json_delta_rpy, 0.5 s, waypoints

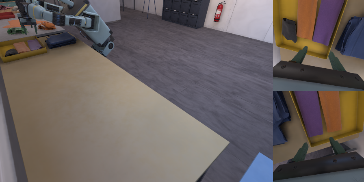R 598 -131 171, 15 0 -99, 99 -1 15, 73. L 602 126 172, 14 0 -99, -99 0 -14, 72. Base. Camera 732 1857 626, -49 -62 -61, -79 61 0

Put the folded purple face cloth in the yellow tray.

{"right": {"position": {"x": -20.2, "y": -9.7, "z": 40.0}, "rotation": {"roll": 0.1, "pitch": 0.3, "yaw": 0.0}, "grip": 0.81}, "left": {"position": {"x": -15.8, "y": 12.3, "z": 40.0}, "rotation": {"roll": 0.2, "pitch": 0.0, "yaw": 0.1}, "grip": 0.82}, "base": {"forward": -0.1, "left": 0.3, "turn_left": 0.0}}
